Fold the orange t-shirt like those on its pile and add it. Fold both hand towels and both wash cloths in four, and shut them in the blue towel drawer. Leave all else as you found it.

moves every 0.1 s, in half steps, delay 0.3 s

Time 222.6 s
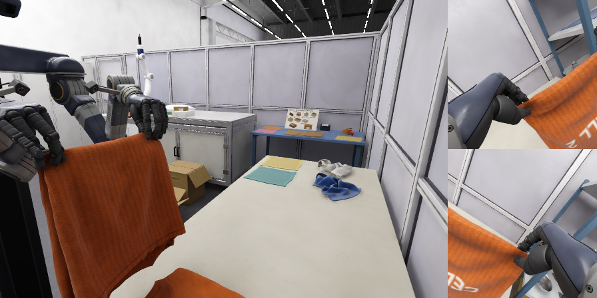C515 R427532347548588498583454469003t517535624i521552626m509552626r488548622l472588609e359551405 L453532398527588460429546553002t515466625i522448626m503449626r487452622l472451609e395563468

R496540500503502505500e481516507 L497540499505502504500
R499538498e485512506 L499540498504502503500
R510538493503500505500 L510536493502502504500
R520534485503500505500 L520534487503500505500
R530524480503500505500 L531524482503500505500m502514493
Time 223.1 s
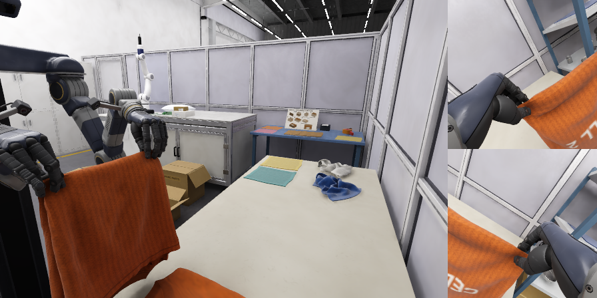C515 R425544347545590501585458467003t517535624i521552626m509552626r488548622l472588609e353557406 L452544398523590462428542556002t515466625i522449626m503449626r487452622l472451609e389568470

R536514477503500505500 L536512479503500505500
R538504478503500505500 L538504478503500505500
R538502478502500504500 L537502476503500505500
R539500475502500504500 L540500477502498504500i497523489
R539500475503502505500e532468479 L540498477502498504500
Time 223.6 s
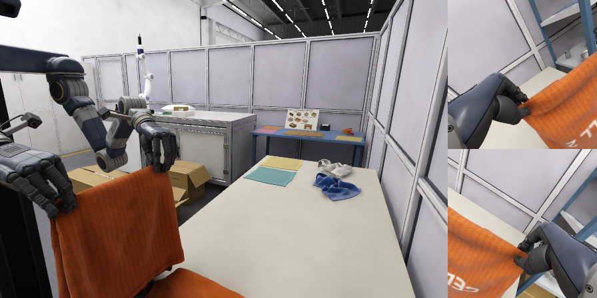C515 R434550342539592503587464466003t517535624i521552626m509552626r488548622l472588609e357554402 L461550393517592464426536557002t515467625i522449626m502450626r487452622l472451609e393565468

R538502478502502504500e530468480 L538502478502500504500i497523489m503514493
R536506479502500504500 L536504479502500504500
R534510478502500504500 L535510480502500504500
R532516479502500504500 L533516481502500504500
R531524482504500503500 L531524482503500505500m501514492
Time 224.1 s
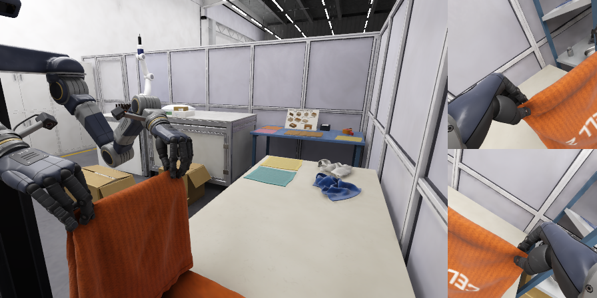C515 R445551335535593506588469465003t517535624i521552626m509552626r488548622l472588609e365547396 L472551386513593466425532558002t515467625i521449626m504450627r487452622l472451609e401558463

R529528483504500503500 L528528481503500505500t505457478
R528532484502500504500 L527532482504500503500
R524534485502500504500 L526534484504498503500
R513520491 L514520493501498502500
R503504496500502500500 L502504499
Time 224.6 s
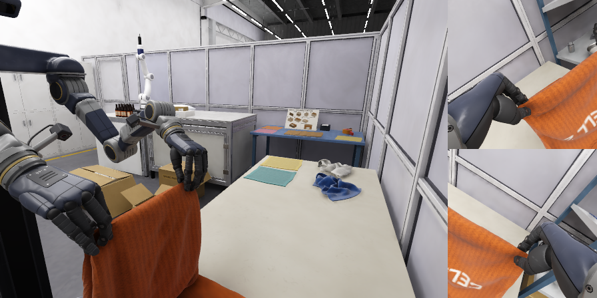C515 R454559330531595508590473465003t516535624i521552626m509552626r488548622l472588609e368543389 L481559381509595469423526559002t515467625i521449626m505450627r487452622l472451609e405552459

hold
hold
hold
hold
hold
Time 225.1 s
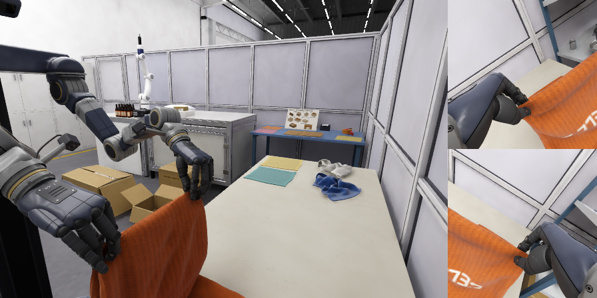C515 R457561329531595509590474464003t516535624i521552626m509552626r488548622l473588609e368542388 L484561380508595470423525558002t515467625i521449626m505450627r487452622l472451609e406551459

R497498499
hold
hold
hold
hold
hold
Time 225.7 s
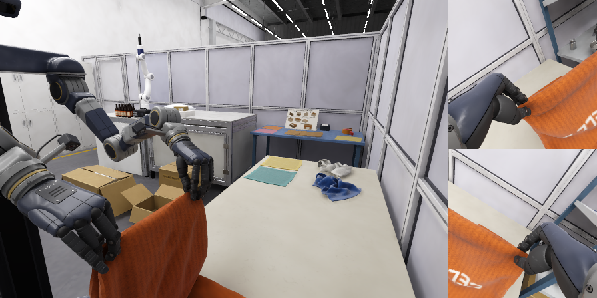C515 R457562329530595509590474464003t517535624i521552626m509552626r488548622l473588609e368542387 L484562380508595470423525558002t515467625i521449626m505450627r487452622l472451609e406551459

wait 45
R496498502
R495498503 B501500500
R493498504 L495498503 B502500500
R492498502 L493498504 B503500500
R492498502 L491500505 B503500500
R491500505 L490500503 B504500500
R489500505 L489498505 B505500500
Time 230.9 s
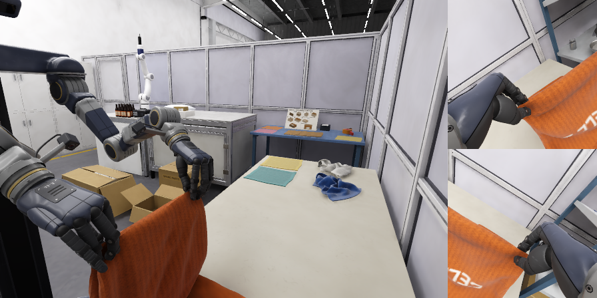C515 R456561329531595508590474464003t517535624i521552626m509552626r488548622l473588609e369543388 L484561380508595470423526558002t515467625i521449626m505450627r487452622l472451609e406552458

R488498506 L488498506 B506500500
R486498507 L486498507 B507500500
R486498507 L484498508 B508500500
R484498508e500500509 L484498508 B509500500
R481498507 L482500509 B509500500
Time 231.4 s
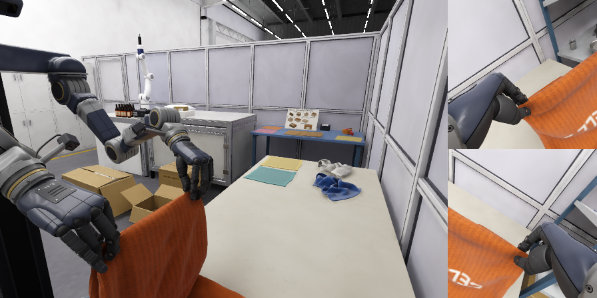C515 R456561329531595508590474464003t517535624i521552626m509552626r488548622l473588609e370545388 L484561380509595470423526558002t515467625i521449626m505450627r487452622l472451609e407554458

R480498508 L480498510 B510500500
R479500511 L479498511 B510500500
R479498511 L478498509 B511500500
R479498511 L478498509 B512500500
R477500512 L477498512 B513500500
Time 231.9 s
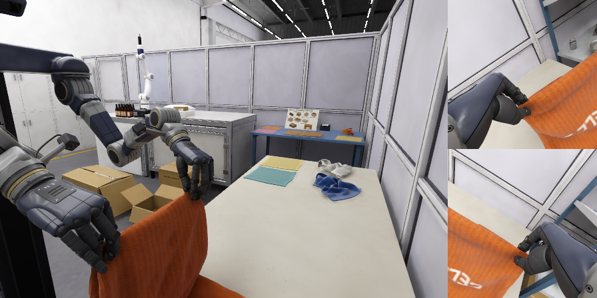C515 R457561329531595508590474464003t517535624i521552626m509552626r488548622l473588609e373547389 L484561380509595470423526558002t515467625i521449626m505450627r487452622l472451609e409557458

R476500510 L477500512 B513500500
R474498511 L475500513 B513500500
R473498514 L473498514 B514500500
R473498514 L472498515 B515500500
R473500514 L472498512 B515500500
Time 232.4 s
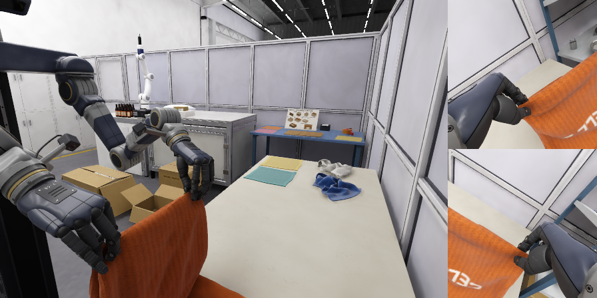C515 R457561328531595508590474464003t517535624i521552626m509552626r488548622l473588609e376550389 L484562380509595470423526558002t515467625i521449626m505450627r487452622l472451609e412561457

R473500514 L473500514 B515500500
R471500513 L472498515 B516500500
R470498516e489506513 L470498516 B516500500
R470498516e489506514 L470498516 B516500500
R470498516 L469498514 B517500500
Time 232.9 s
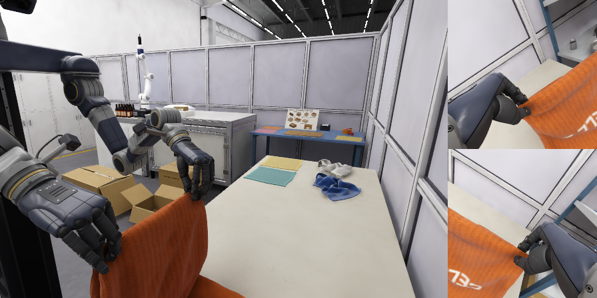C515 R457561328531595508590474464002t517535624i521552626m509552626r488548622l473588609e379554388 L484562379509595469423526558002t515467625i521449626m505450627r487452622l472451609e414565455

R469500514 L469500514 B517500500
R469500514 L469498514 B517500500
R467500515 L470498516 B517500500
R468498516 L468498516 B518500500
R468498516 L468500516 B518500500
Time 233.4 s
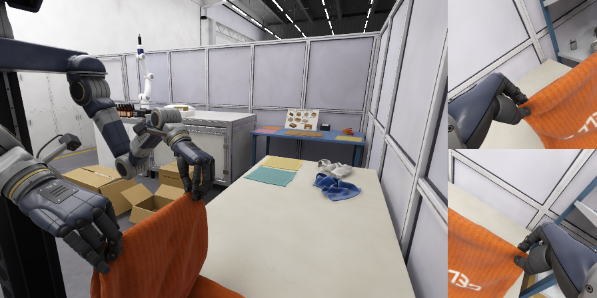C515 R457561328531595508590474464002t517535624i521552626m509552626r488548622l473588609e382558388 L485562379509595469423526558002t515467625i521449626m505450627r487452622l472451609e417568454

R470500516 L469500514 B517500500
R470500516 L469498514 B517500500
R468498516 L468498516 B517500500
R467498515 L468498516 B517500500
R470500516e485506510 L470498516 B517500500
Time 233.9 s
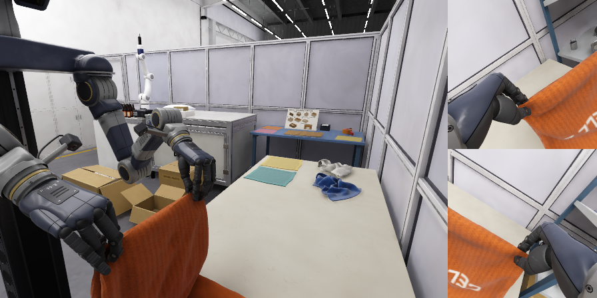C515 R458561328531595508590474464002t517535624i521552626m509552626r488548622l473588609e385562385 L485562379509595470423526558002t515467625i521449626m505450627r487452622l472451609e420571452

R472500515e485506510 L472498515 B517500500
R472500515 L472500515 B516500500
R471500513 L471500513 B516500500
R469498514 L469498514 B516500500
R472498515 L472498515 B515500500
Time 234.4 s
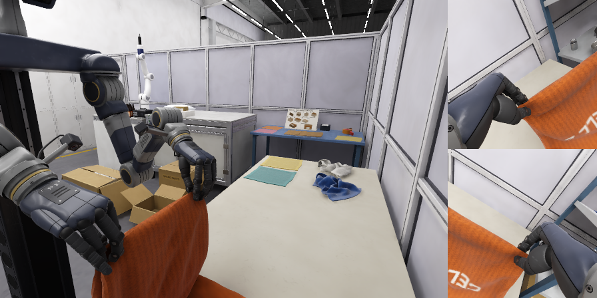C515 R458561328531595508590474464002t517535624i521552626m509552626r488548622l473588609e387565383 L486562379508595470423526558002t515467625i521449626m505450627r487452622l472451609e422574450

R473500514 L473498514 B514500500
R473500514 L473498514 B514500500
R475498513 L472498512 B514500500
R476498510 L476498510 B514500501
R476500510 L479500511 B513500501
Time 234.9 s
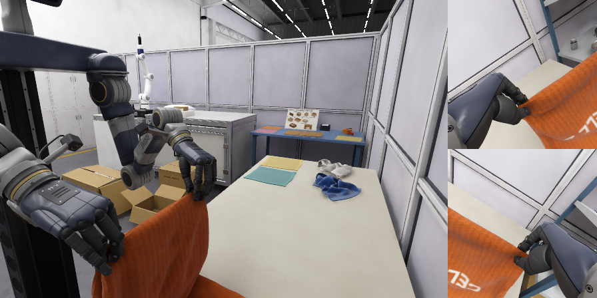C515 R458561328531595508590474464002t517535624i521552626m509552626r488548622l473588609e386569380 L486561379509595470423526558002t515467625i521449626m505450627r487452622l472451609e423576448

R477500512 L479500511 B512500500
R477498512 L477498512 B511500499
R479498511e486504503 L477498512 B511500500
R480500510e486502503 L480498510 B510500500
R482500509e484504499 L484500508 B509500500
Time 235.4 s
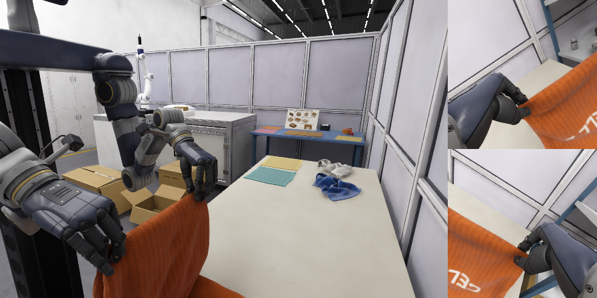C515 R459561327531595508590474464002t517535624i521552626m509552626r488548622l473588609e386572376 L486561379509595470423526558002t515467625i521449626m505450627r487452622l472451609e424577447

R484500508e484504495 L483500506 B509500500
R486498507e484504495 L483498506 B508500500
R486498507 L486498507 B507500500
R485500506 L488498506 B506500500
R488500506 L489498505 B506500500
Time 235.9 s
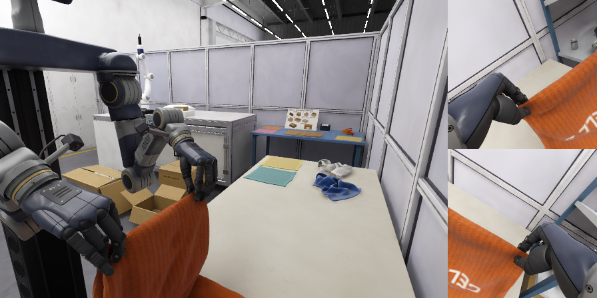C515 R459561327531595509590474464002t517535624i521552626m509552626r488548622l473588609e385573373 L486562378508595470423525558002t515467625i521449626m505450627r487452622l472451609e425577446

R491498505 L491498505 B505500500
R493500504 L491500505 B504500500
R493500504 L493500504 B503500500
hold
R495498503 L495498503 B501500500
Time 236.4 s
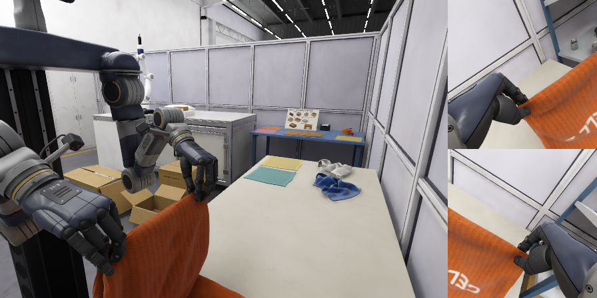C515 R460561327530595509590474464002t517535624i521552626m509552626r488548622l473588609e384574370 L487562378508595470423525558002t515467625i521449626m505450627r487452622l472451609e425577445

hold
hold
hold
hold
hold
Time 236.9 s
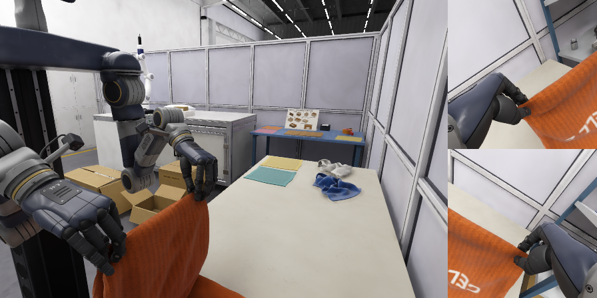C515 R459561327530595509590474464002t517535624i521552626m509552626r488548622l473588609e383574370 L487561379508595470423525558002t515467625i521449626m505450627r487452622l472451609e425577445

R508500494501500502500 L508498494501500502500
R520500487502500504500 L520498487502500504500
R528500484502500504500 L528500484502500504500
R528500484502500504500 L527500482502500504500
R525498483502500504500 L525498483502500504500
R523498484502500504500 L523498484502500504500
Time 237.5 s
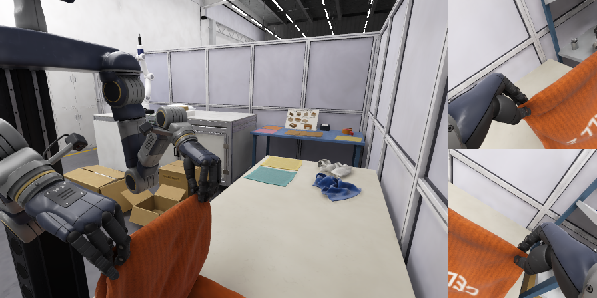C515 R463561325528595510590477464003t517535624i521552626m509552626r488548622l473588609e392572372 L490562376507595471422523558002t515467625i521449626m505450627r487452622l472451609e431577443

R523498484502500504500 L523498484503500505500
R523500484502500504500 L524498485
R515500490 L516498492501500502500
R504498498
hold
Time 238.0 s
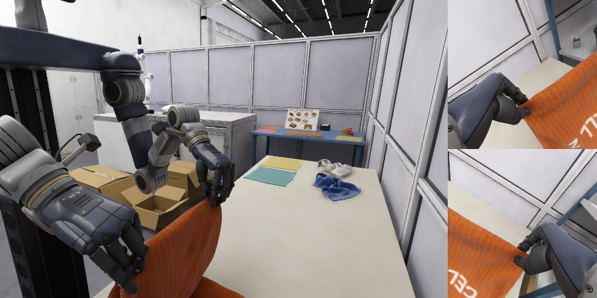C515 R470562320525596512591481463002t517535624i521552626m509552626r488548622l473588609e404567372 L498562371503596473422519559002t515467625i521449626m505450627r487452622l472451609e440574440

hold
hold
hold
hold
hold
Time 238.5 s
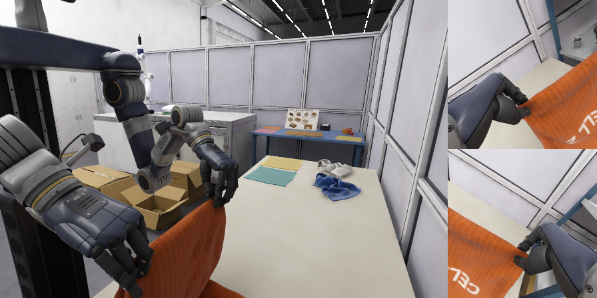C515 R471561320525596512591481463002t517535624i521552626m509552626r488548622l473588609e405567372 L498561371502596473422519559002t515467625i521449626m505450627r487452622l472451609e441574439

hold
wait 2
R519504488503500505500 L519504488503500505500
R538510478507500510500 L537508476505500511500
R544516475508500512500e555468490 L545516474506500512500
R537522476505500511500 L538524478505500511500
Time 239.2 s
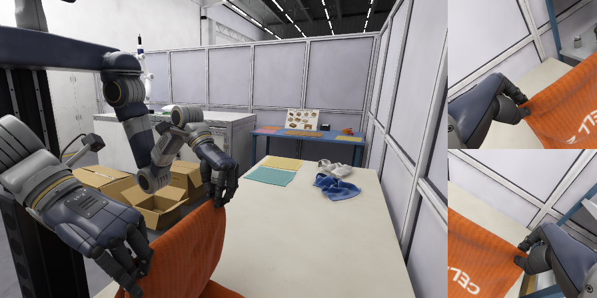C515 R472562320524596512591482463002t517535624i521552626m509552626r488548622l473588609e407565372 L499562371502596473421518559002t515467625i521449626m505450627r487452622l472451609e443574439

R531530482505500509500 L531530482505500509500
R526538485505500509500 L526536485505500506500
R523544484505500509500 L524544485506500508500
R525550483505500509500 L526550485505500509500
R528552484504502507500 L526552485505500509500
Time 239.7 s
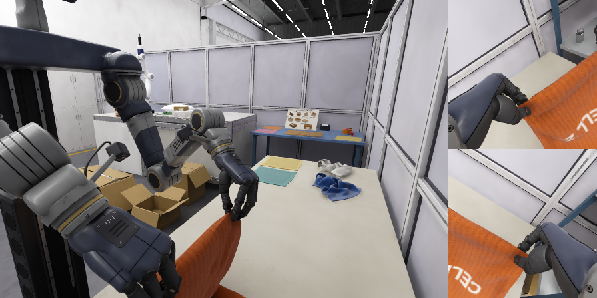C515 R482569314514597518593494463003t517535624i521552626m509552626r488548622l473588609e417560368 L510568365492597479420506560002t515467625i521450626m505450626r487452622l472451609e452570435

R527552486504502507500 L526552485505500509500
R525550487505500509500 L526550485505500509500
R524546485505500511500e524484481 L525548487505498509500
R524544485505500511500e526480480 L525544487505498509500
R526544485505500509500 L526544485507500510500
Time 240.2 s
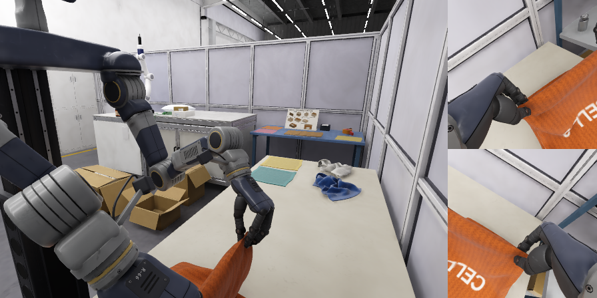C515 R490583310506597523593504462002t517535624i521552626m509552626r488548622l473588609e420559363 L517583360483597484420496560002t515467625i521450626m505450626r487452622l472451609e455567433

R526546485505500509500 L526544485507500510500
R526546485505500511500 L524546485505500511500
R524546485505500511500 L525546487505500511500
R522546486505502511500 L523546488505500511500
R520548487507502510500 L520548487507500510500
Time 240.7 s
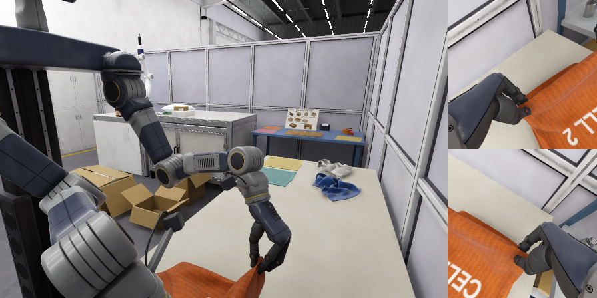C515 R497596305496596528592515463002t517535624i521552626m509552626r488548622l473588609e426554356 L524596356473596489421485560002t515467625i521450626m505450626r487452622l472451609e462562428

R519550488505500511500 L519548488507498510500
R517550489506500512500 L517550489506498512500
R513546491506500512500 L513548491506500512500
R507528496504500507500 L505528497
hold
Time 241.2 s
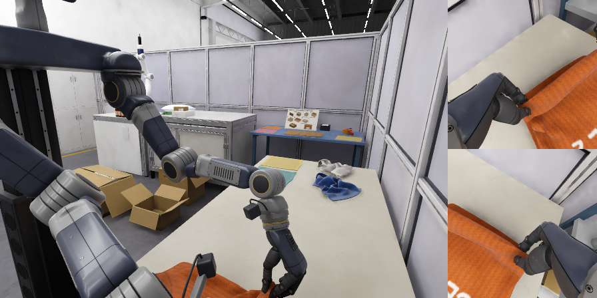C515 R503610302485593534589528465002t517535624i521552626m509552626r488548622l473588609e431548343 L530609353463593495423472558002t515467625i521450626m505450626r487452622l472451609e470552420

hold
L496498505
hold
hold
hold
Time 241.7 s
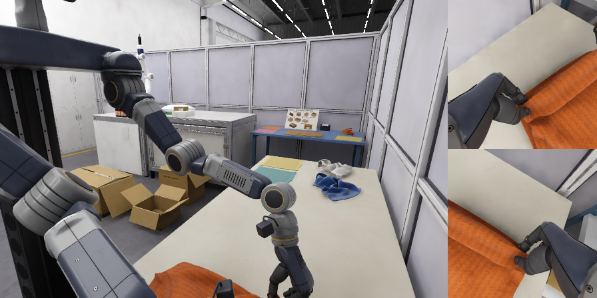C515 R504615301481591537588533465002t516535624i521552626m509552626r488548622l473588609e432545339 L531615352459591497425468558002t515467625i521450626m505450626r487452622l472451609e472548417

hold
hold
hold
R496498502 Lt505457479
Rt502527488i499487494m496494496r499506501 Lt503468486i499512494m499505496r499493501l498494502
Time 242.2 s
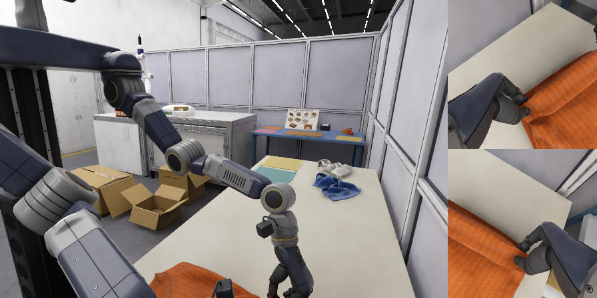C515 R505615301481591537588533465002t516535624i521552626m509552626r488548622l473588609e432545339 L532615352459591497425468557002t515467625i521450626m505450626r487452622l472451609e472548417

R498498501499500498500t499500498i500510500m496512500r497520503l500501500 L498498501t501495497i500485502m498482501r498476502l497478503
Rt499476500i500532500m497531500r499532501l500502499 Lt500521499i500470501m499464501r498468501l499466501
R498498501t498468501i499535499m498533499r500530500 Lt500532500i499466499m501470500r501472499l503471499
Rt499470500i499526498r501521498 L498496501499500498500t500531500i498475498m501483498r502485498l503482497
Rt500487500r501509498l500502499 Lt500514499i499488498m501491497r502489498l502491497
R498498501499500498500t500498500i500502500r501505498l500503499 L499498503t500502499
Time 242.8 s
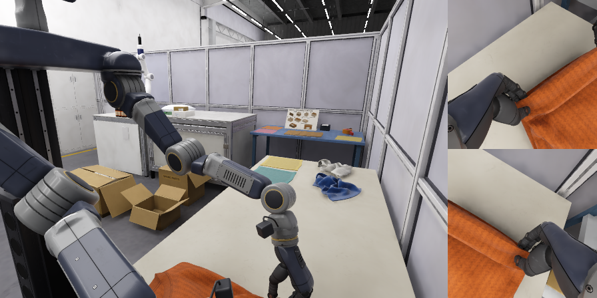C515 R505615301481591536588532465033t516524624i522572627m505572627r486573624l472588609e432546339 L532615352459591497425468557032t515474625i522430627m503425628r485426624l469423612e472548417

Lm500496500
R498498501l499504499 L498498501499500498500l500496499
Ri500499500r500501500
R498498501499500498500 L498498501
R498498501
